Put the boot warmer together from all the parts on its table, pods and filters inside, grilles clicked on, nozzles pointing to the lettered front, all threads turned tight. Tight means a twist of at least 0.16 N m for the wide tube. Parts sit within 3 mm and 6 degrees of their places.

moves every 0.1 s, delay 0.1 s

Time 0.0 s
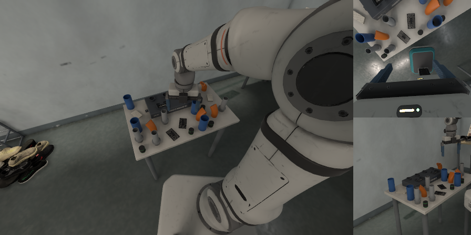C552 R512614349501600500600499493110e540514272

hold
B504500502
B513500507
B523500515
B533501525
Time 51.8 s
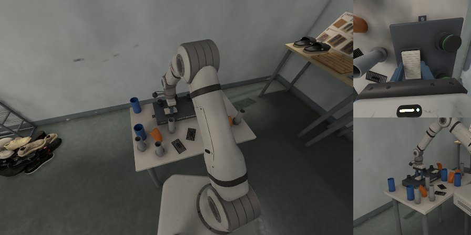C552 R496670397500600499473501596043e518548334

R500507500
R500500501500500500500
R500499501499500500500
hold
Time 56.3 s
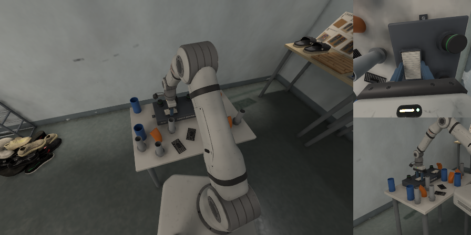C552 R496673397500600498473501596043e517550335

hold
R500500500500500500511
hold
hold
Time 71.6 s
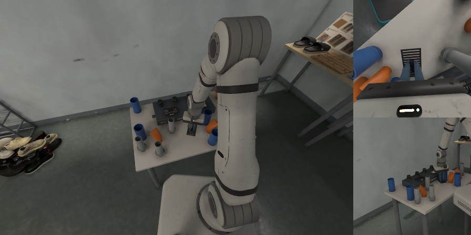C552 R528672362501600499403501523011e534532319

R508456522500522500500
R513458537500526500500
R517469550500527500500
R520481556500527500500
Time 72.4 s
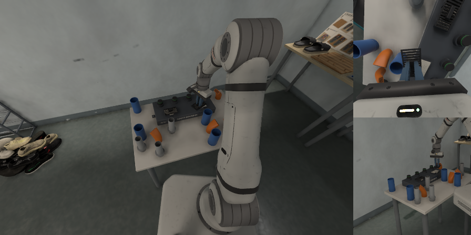C552 R541651395500600498441502580011e542535324

R512532534501522499500
R506534517501518500500
R502522505501510500500
R500508501
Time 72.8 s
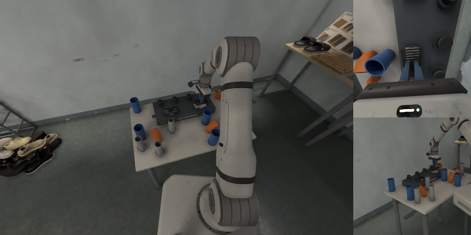C552 R546663410501600499471502596011e544548338

hold
hold
R500500500500500500500
R500502500
R500504499
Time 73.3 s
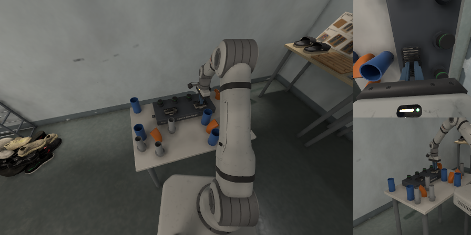C552 R546665411501600499473501596011e544549339

R500505499500499499500
R499506499
R499506500
R500506500
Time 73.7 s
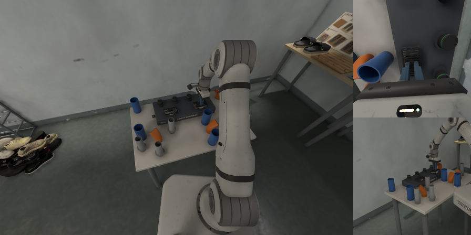C552 R546667411502600499473501596011e544550340

R501505500
R500506501
R500508501
R500511501
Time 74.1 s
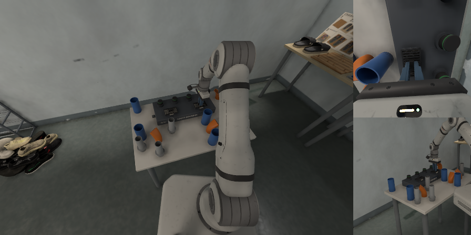C552 R546668411501600499472501596011e544551341

R500513501
R501515501
R501517501
R500502502500500500500
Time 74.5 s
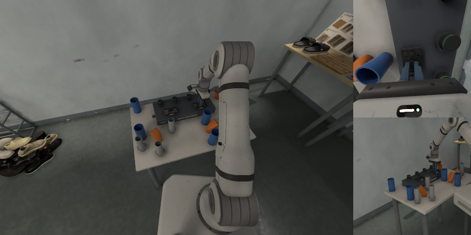C552 R546669411501600499472501596011e544551342

hold
hold
hold
hold
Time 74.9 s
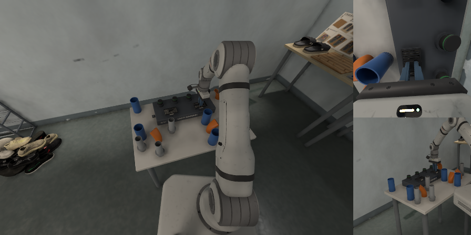C552 R546668411501600499473501596011e544551341

hold
R500500501501500499500
R500498501
hold
hold
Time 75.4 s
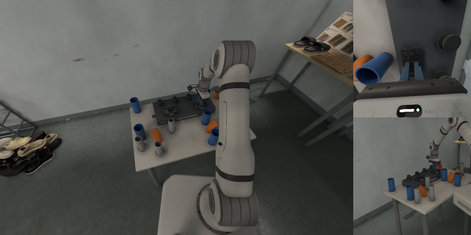C552 R546669410501600499473501596011e544551340

R500500500500500500500
hold
hold
hold
R500500500500500500513
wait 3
R500493499500502499500
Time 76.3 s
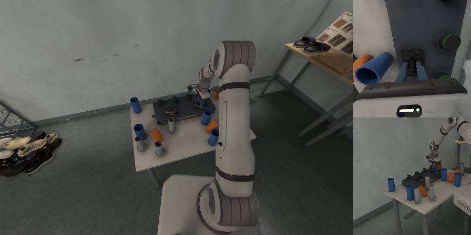C552 R546669410501600499473501596024e544551340

R501478499500508499500
R503466494500514499540
R507464483501521500540
R510473469500527500540
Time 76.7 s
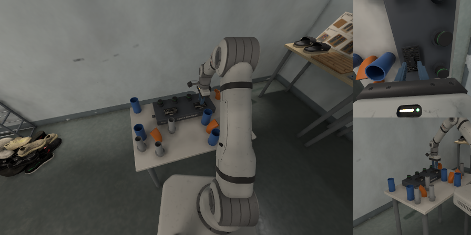C552 R547661409502600499483501599033e544546336

R515486456500532500500
R516498453500532501500
R513507460500527501500
R509511472499520500500
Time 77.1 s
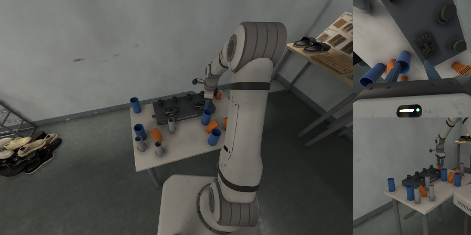C552 R552654393501600500527500596069e547535324

R504508487499510500500
hold
hold
R500513500
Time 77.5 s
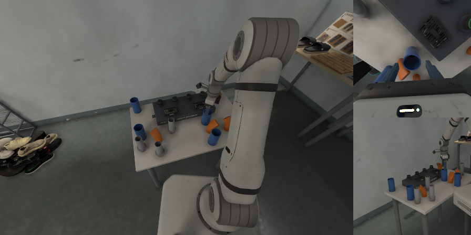C552 R554657386501600499544500590073e548533321

R501527499
R501534499
R500532500
R500524500
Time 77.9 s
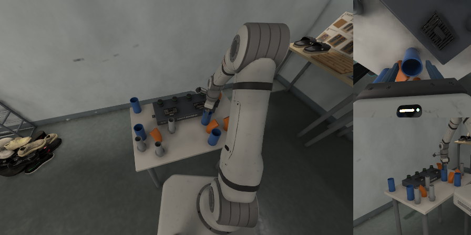C552 R554666385501600499544501590073e549537326

R500515500
R500506499
R500501500
hold
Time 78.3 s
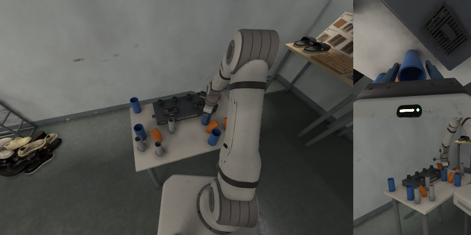C552 R554674385500600499544501590073e549541331

R500500500500501500472
hold
hold
hold
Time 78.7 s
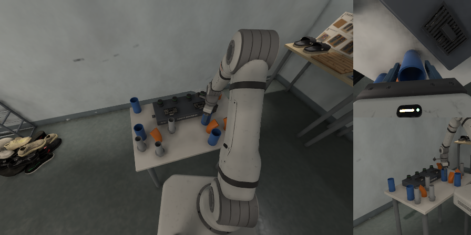C552 R554674386501600499544501590063e549541331

hold
hold
R500498500
R500493500
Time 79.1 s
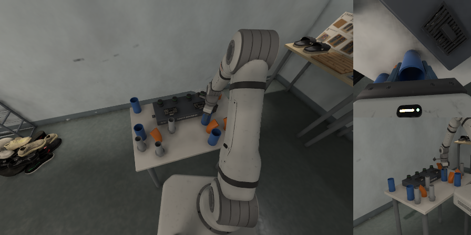C552 R554674386501600499544501590054e549541331

R500486500
R500478500
R500474500
R500474500
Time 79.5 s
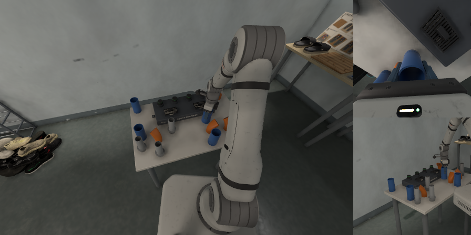C552 R554667386501600499544500590054e549538328

R500479500
R500488500
R500496500
R500499500
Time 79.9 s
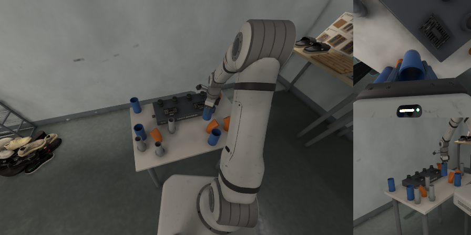C552 R554660386501600499544501590054e548534323

hold
R499497501500497500500
R495483508500483500500
R489468517500468500500
R480465531500456500500
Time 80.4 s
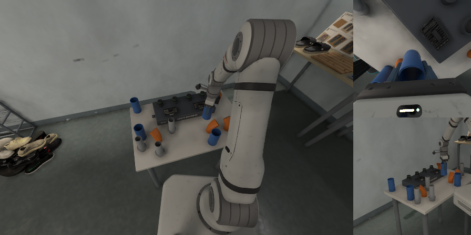C552 R554657387501600499535501594054e548533322

R472472543500449500500
R468481551500447500500
R466487553500447500500
R466492554500446501500
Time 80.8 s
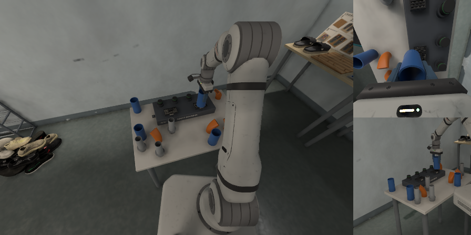C552 R543644404501600499465502594054e543537326

R467499553500448501500
R474509542501455501500
R482516528501465501500
R491512514501480501500
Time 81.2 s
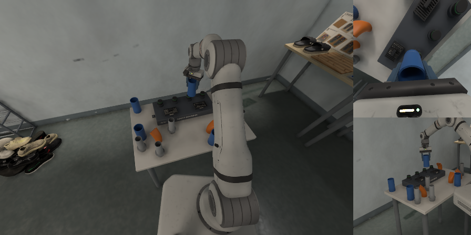C552 R530644425501600498411502546054e536551340

R497505505
hold
hold
hold
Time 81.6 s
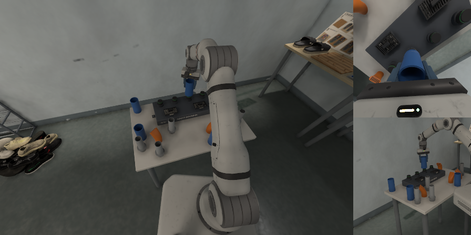C552 R528647429501600499404501529054e535555343

R501502499
R501504499
R501505499
R500505499
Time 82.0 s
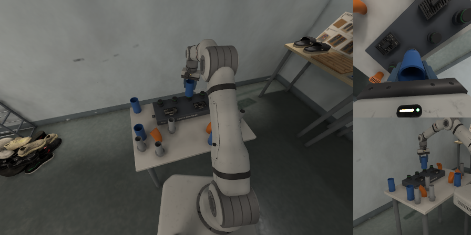C552 R528648429501600499404501529054e535556343

R500505499
R500505499
R500505499
R500504500
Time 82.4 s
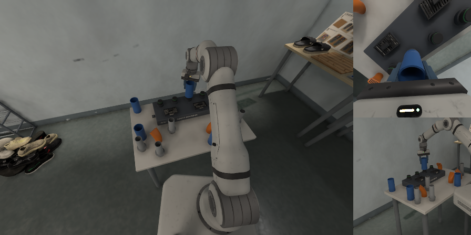C552 R528650428501600499404501529054e535556344

R500504500
R500505500
R500505499
R500504500
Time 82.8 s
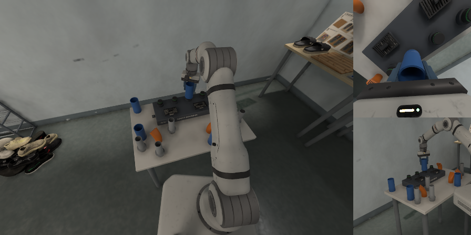C552 R528653428501600499404501529054e535557344

R500504500
R500505500501501499500
R500504500501508499500
R500503499500517500500
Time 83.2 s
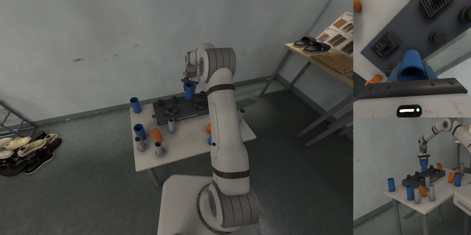C552 R528655428501600500405501531054e535558345

R501503499500521500500
R501503500500521500500
R500502500500521500500
R500502500500522500500
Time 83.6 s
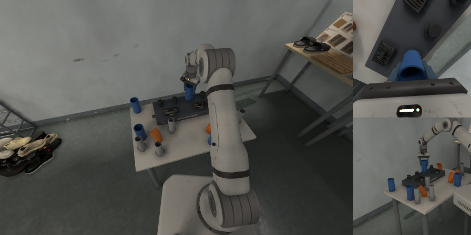C552 R528656428501600500419501558054e535558345

R501503500500522500500
R501504500500522500500
R500503500500527500500
R501501500500534500500
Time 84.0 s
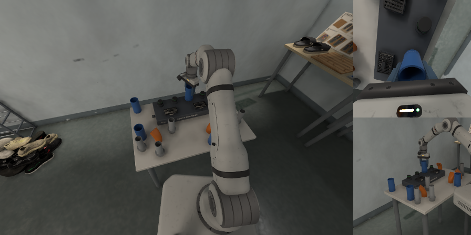C552 R528658428501600499442501582054e535559346

R501501500500543500500
R501501500500550500500
R501501500500554500500
R501501500500555500500
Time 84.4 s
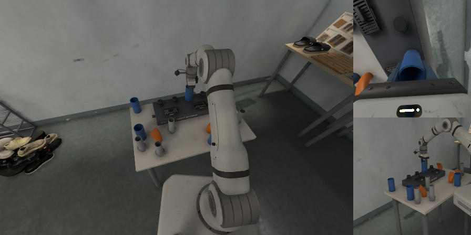C552 R528658428501600499505501600054e535559346

R501501500500555500500
R501501500500555500500
R501501500500555500500
R501501500500556500500
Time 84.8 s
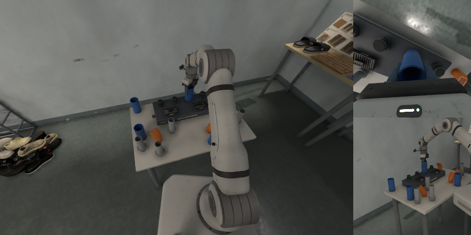C552 R528658428501600499576500565054e535559346

R501501500500556500500
R501501500500555500500
R501501500500555500500
R500501500500555500500
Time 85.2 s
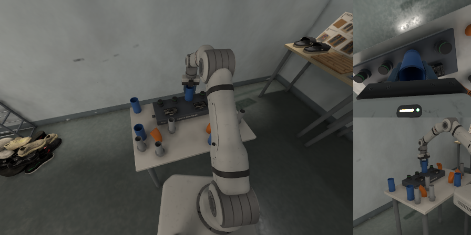C552 R528658428500600499599500489054e535559346

R500501500500555500500
R500501500500555500500
R500501500500555500500
R500501500500555500500
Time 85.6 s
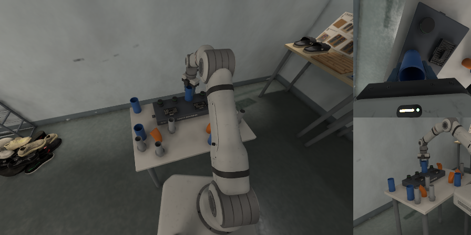C552 R528658428500600500560499420054e535559346

R500501500500555500500
R500501500500555500500
R500501500500555500500
R500501500500555500500
